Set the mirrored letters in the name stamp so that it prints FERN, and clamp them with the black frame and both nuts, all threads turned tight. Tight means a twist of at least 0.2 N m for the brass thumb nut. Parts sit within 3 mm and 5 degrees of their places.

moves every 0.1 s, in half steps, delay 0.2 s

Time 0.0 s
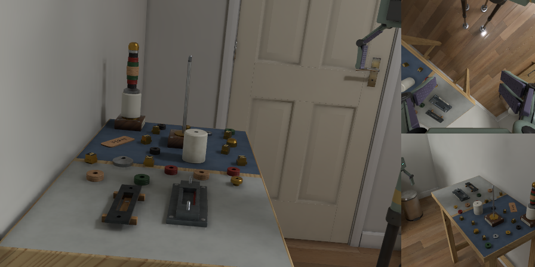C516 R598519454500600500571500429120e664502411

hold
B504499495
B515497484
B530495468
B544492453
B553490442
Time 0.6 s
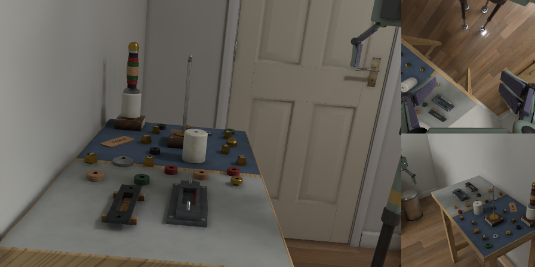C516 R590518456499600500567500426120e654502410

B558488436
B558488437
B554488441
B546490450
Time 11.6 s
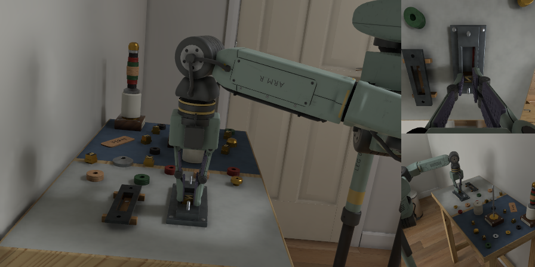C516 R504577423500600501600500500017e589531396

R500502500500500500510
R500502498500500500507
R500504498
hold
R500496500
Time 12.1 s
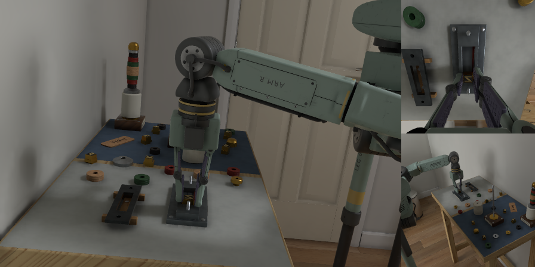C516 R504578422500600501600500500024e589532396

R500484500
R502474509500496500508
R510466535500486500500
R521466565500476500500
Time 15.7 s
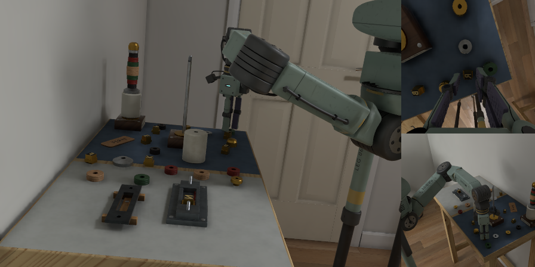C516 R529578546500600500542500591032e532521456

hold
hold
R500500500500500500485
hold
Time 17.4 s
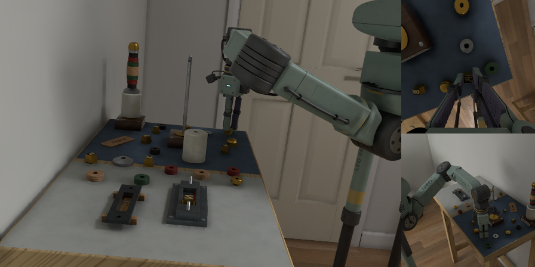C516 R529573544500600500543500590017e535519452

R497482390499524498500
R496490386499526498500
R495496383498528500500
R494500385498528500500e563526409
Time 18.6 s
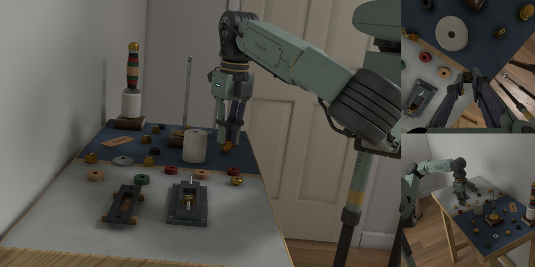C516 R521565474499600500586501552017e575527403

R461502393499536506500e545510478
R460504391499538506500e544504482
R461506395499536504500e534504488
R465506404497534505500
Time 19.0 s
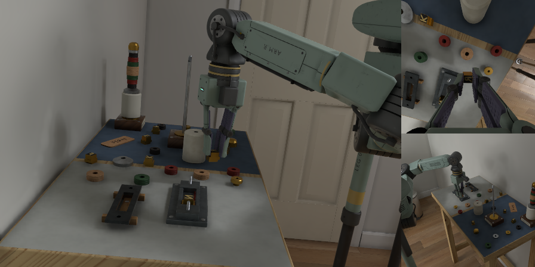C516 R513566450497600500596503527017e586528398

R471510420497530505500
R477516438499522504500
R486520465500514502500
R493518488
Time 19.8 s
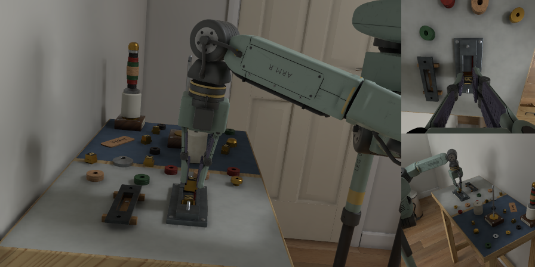C516 R505571428493600500600507500017e590534395

R500502502
R497506503500500502500
R498508501
R498510500
R500510498
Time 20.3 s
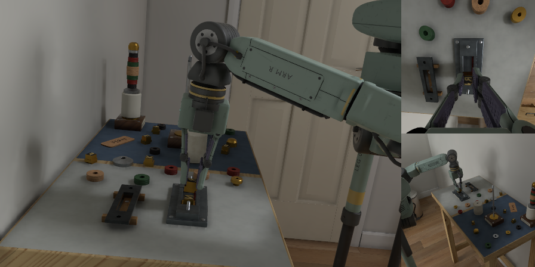C516 R505572428492600500600508500017e590534395

R501508496
R500508494
R499510496
R500510498
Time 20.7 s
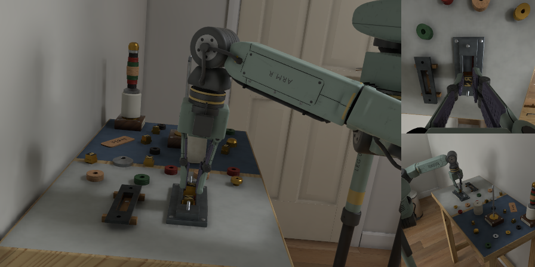C516 R505574427492600500600508500017e590535395

R498510500
R496510499499500496500
R496508501501500490500e483484508
R496508501499500489500e483476510
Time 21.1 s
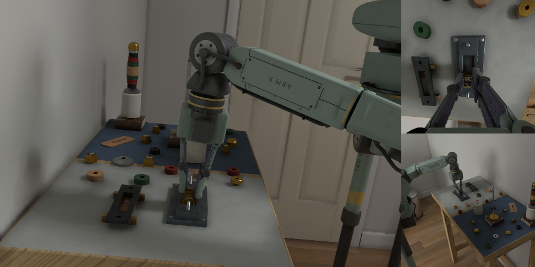C516 R504576427493600500600507500017e590536395

R496510499500500494500e490480508
R498508500499500496500e497484505
hold
hold
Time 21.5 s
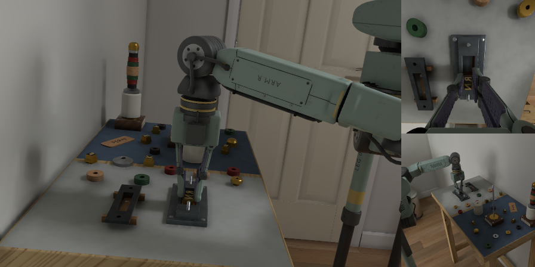C516 R504577427500600500600500500017e587532396

R500500500
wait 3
R498502500500500500510
R498500500500500500507
R498492500
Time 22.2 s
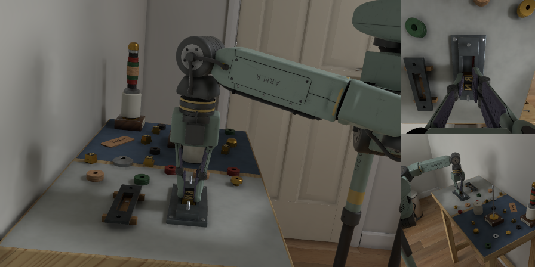C516 R504578427500600500600500500020e587531396

R499478504500498500509
R492466525500492500500
R481462551500486500500
R470470577500478500500
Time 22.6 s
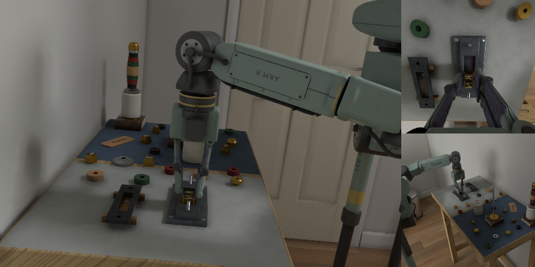C516 R503573429500600500600500503030e586529398

R461482595500472500500
R457490605500470500500
R459494605500470500500
R459496603501470502500
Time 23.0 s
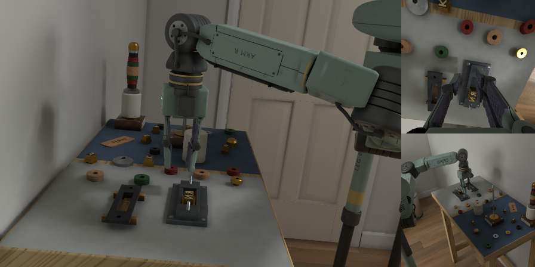C516 R494569451501600500597499524032e573523405

R457498603501472502500
R455500604500474500500
R452500606500476500500
R451500603500480502500
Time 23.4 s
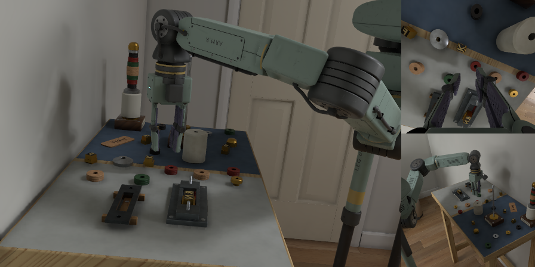C516 R486568470501600500591500542032e557519418

R453502602501484502500
R457504603501482502500
R465504605501480502500
R476504603500478502500
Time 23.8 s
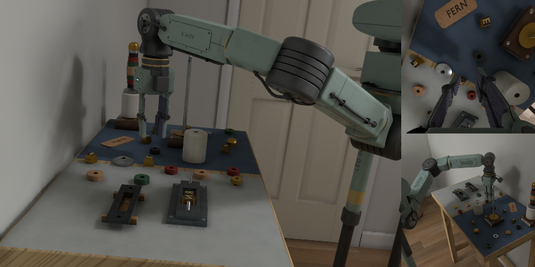C516 R476569493500600500584500554032e543519434

R484504597500476500500
R489510582500478500500
R493514558501484502500
R495518534501492502500
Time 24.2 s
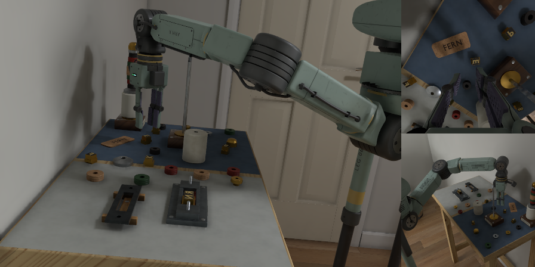C516 R471570513501600500574500568032e535519450

R498516514
R499512504500498500500
hold
hold
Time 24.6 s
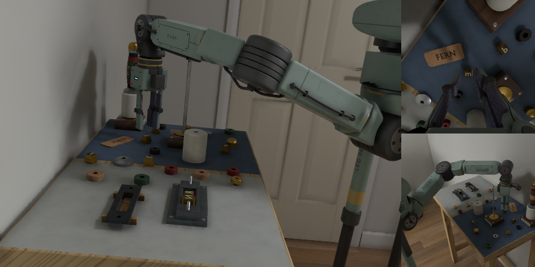C516 R471573518500600500571500571032e533520453

hold
R502506499500496500500
R502514499500490500500
R502526499500490500500
R500530498502494500496
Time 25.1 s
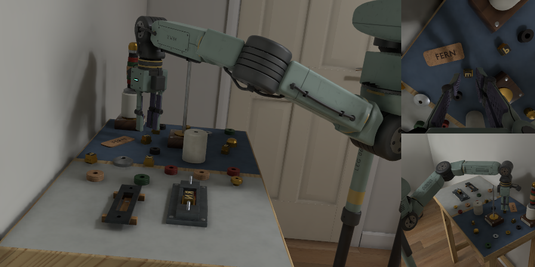C516 R471575518500600500568500573032e533521453

R500524500502496500500
R500514500500498500500
hold
hold
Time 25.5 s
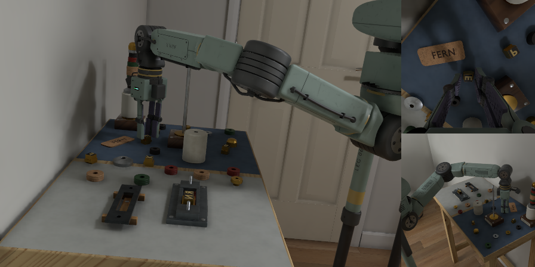C516 R471579517500600500565500576028e533523451

R500500500500500500484
hold
hold
hold
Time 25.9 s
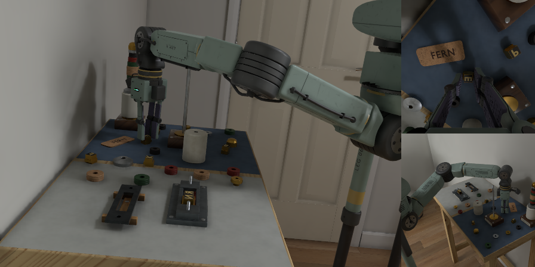C516 R471580517500600500565500576018e533523451

hold
R500500500500500500492
hold
hold
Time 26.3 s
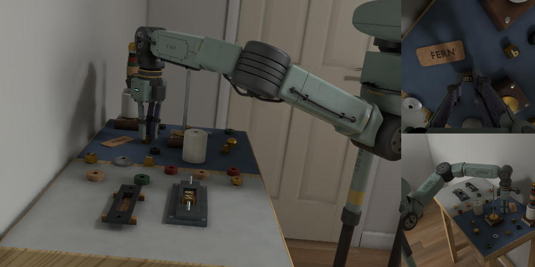C516 R471580517500600500565500576017e533523451

R500486500
R501470496500502500500
R505448481500506500500e509488490
R511434457500512500500e514494470
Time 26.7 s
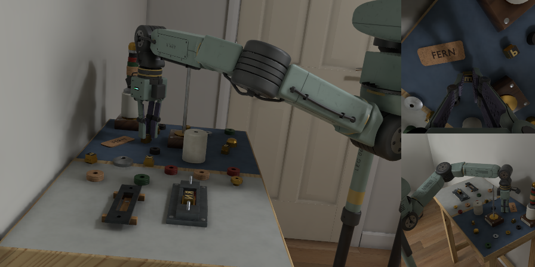C516 R471576517500600500566500575017e533521452

R519446424500522500500
R526470397500530500500
R532488384500534498500
R538496382499534498500
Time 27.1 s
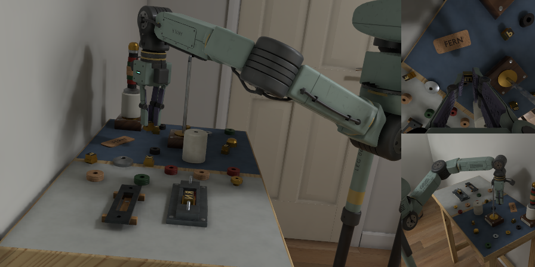C516 R475566503499600500576501565017e540520440

R544500383498534500500
R549502389498532501500
R553502388498530501500
R555500390498530501500
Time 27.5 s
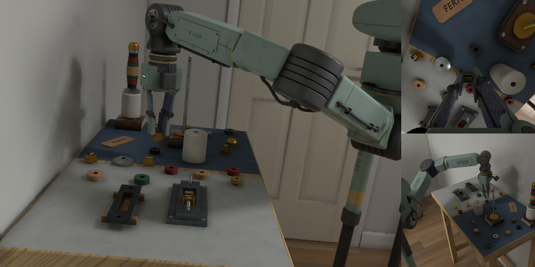C516 R485566478498600500590502543017e553521420

R551500389500532502500e588510432
R549502389500532502500e590512438
R547504388499532504500
R544504393499532504500
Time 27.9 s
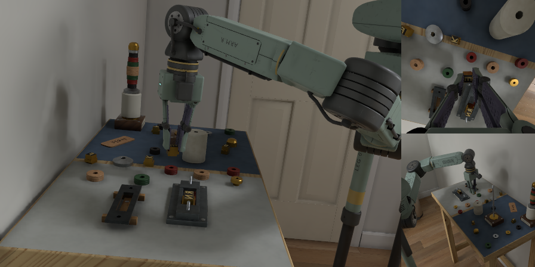C516 R497566451495600500598505518017e572524405

R532508413500526502500
R526514432498520501500
R515520458498512501500
R506520485
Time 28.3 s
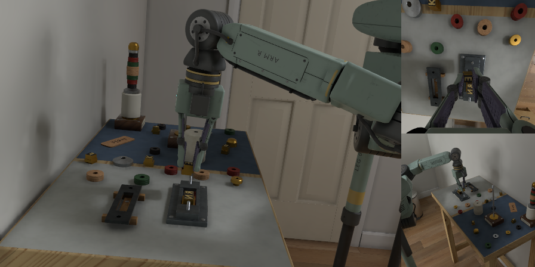C516 R504568435493600501600507502017e587530397

R501514496500502500500
hold
hold
hold
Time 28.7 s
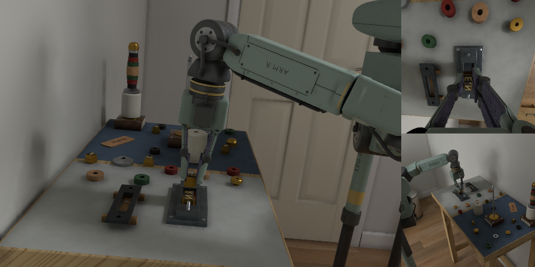C516 R505570432492600501600508499017e589532396

R500502500
R500506500500498500500
R500508500
R500510500
R500510498
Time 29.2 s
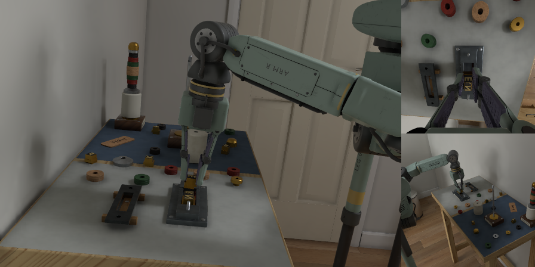C516 R504571432492600500600508500017e589532396

R500508494
R500508494
R500510498
R500510498
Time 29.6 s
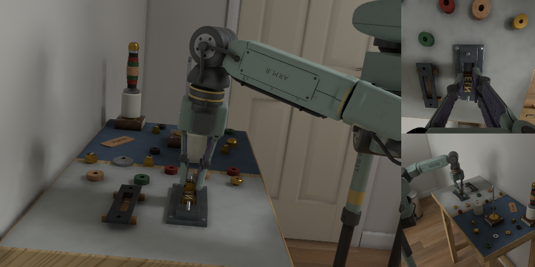C516 R504574432492600501600508500017e589534395

R498510500
R496510499499500496500
R496508499498500491500
R494508499499500489500
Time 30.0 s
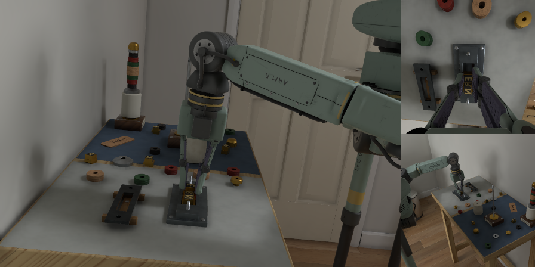C516 R504576432495600501600505500017e588534395

R496510499500500492500
R496508499
hold
hold
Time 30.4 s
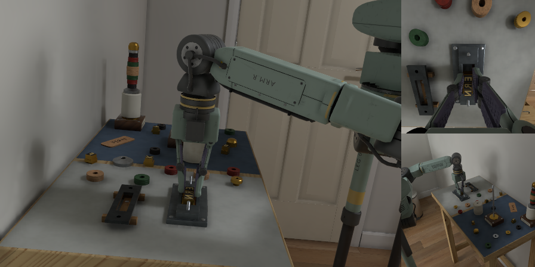C516 R504577432500600501600500500017e585534396

R500500500500500500500
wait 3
R498502500500500500510
R498502500500500500507
R496504499
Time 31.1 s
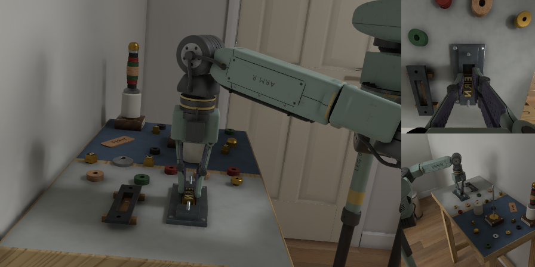C516 R504577432500600500600500500017e585534397

R498502500
R500496500
R502482500
R492470506500506500506
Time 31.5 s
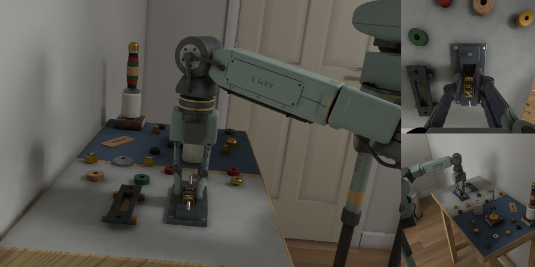C516 R503577432500600500600500500026e585534397

R472462520498524500500
R449464537498544501500
R426476553498562501500e427468543
R416490561498572501500e419474552
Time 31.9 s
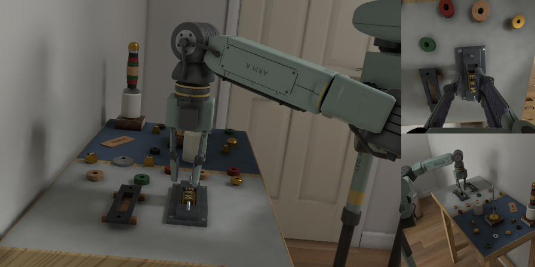C516 R496570437500600500597500477032e578531400

R414498563498576501500e414494554
R412502562498578501500
R412502562497578503500
R413502565499576504500
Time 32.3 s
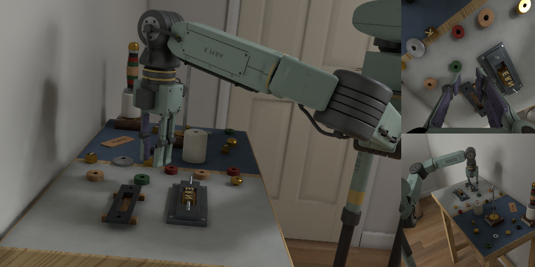C516 R479569449499600498574499433032e559528412

R411502564499576504500
R411502564499576506500
R414502561499574506500
R424504555499568504500
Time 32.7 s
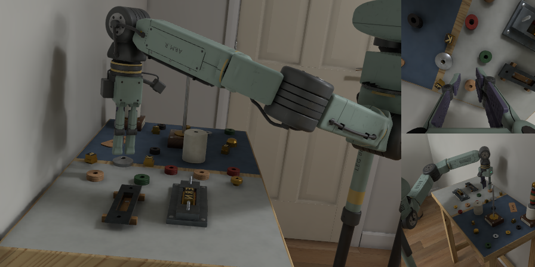C516 R458569464496600499521500402032e543530428

R437510544499556504500
R452516533501542504500
R473518518501524504500
R488516507500508502500
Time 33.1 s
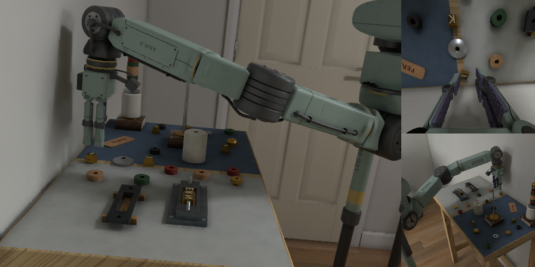C516 R446571473495600501484500401032e533532444

R496510501
hold
hold
hold
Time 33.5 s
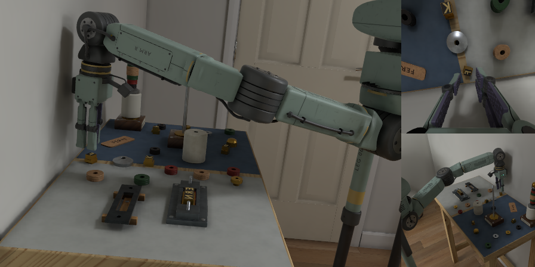C516 R445573473494600501482500402032e532533445

R502506500
R502516500
R502526499500498500500
R500530498500498500496
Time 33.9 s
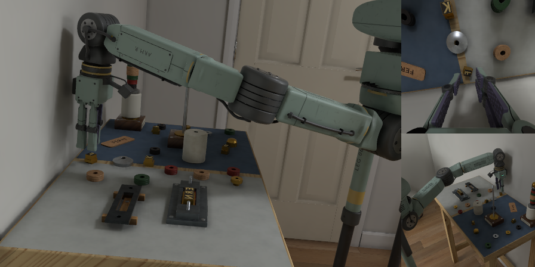C516 R446574473494600501482500402032e532534444

R500524500
R500514500
R500506500
hold
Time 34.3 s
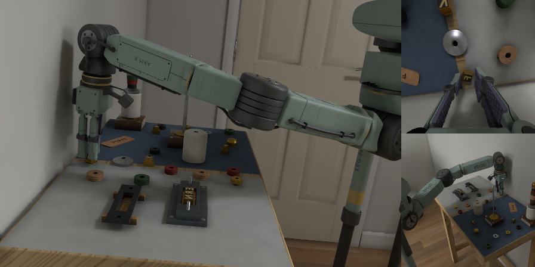C516 R446579473494600501483500401028e532536442

hold
R500500500500500500485
hold
hold
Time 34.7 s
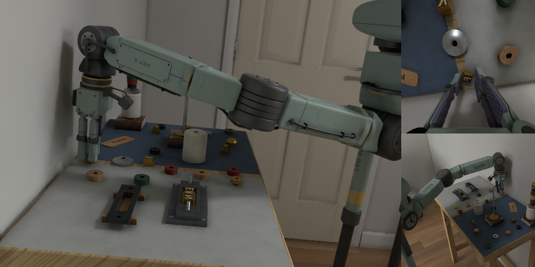C516 R446580473494600501483500401025e532537442

hold
R500500500500500500492
hold
hold
